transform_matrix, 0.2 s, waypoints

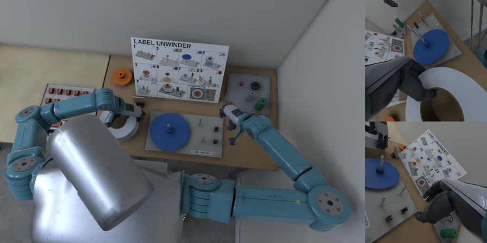R 356 -339 175, -2 6 -100, 88 47 1, 42, tips 15 18 124, 21 76 125, 4 76 125. L 357 76 76, -8 23 -97, -29 93 24, 41, tips 16 -20 124, 21 -75 125, 4 -76 125. Base. Camera 34 -185 1077, 32 3 -95, 10 -100 0
right matrix: -0.469 0.883 -0.019 0.356 0.881 0.469 0.059 -0.339 0.060 0.011 -0.998 0.175; gripper: 0.042; thumb: 0.015 0.018 0.124; index: 0.021 0.076 0.125; middle: 0.004 0.076 0.125
left matrix: -0.955 -0.285 -0.075 0.357 -0.295 0.927 0.231 0.076 0.004 0.243 -0.970 0.076; gripper: 0.041; thumb: 0.016 -0.020 0.124; index: 0.021 -0.075 0.125; middle: 0.004 -0.076 0.125
base: 0.000 0.000 0.000

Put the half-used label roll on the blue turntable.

right matrix: -0.383 0.924 -0.002 0.353 0.924 0.383 0.017 -0.387 0.016 0.005 -1.000 0.188; index: 0.021 0.076 0.126
left matrix: -0.960 -0.269 -0.073 0.357 -0.278 0.928 0.249 0.037 0.000 0.259 -0.966 0.118; gripper: 0.026; thumb: 0.018 -0.053 0.114; index: 0.020 -0.052 0.119; middle: 0.005 -0.064 0.122
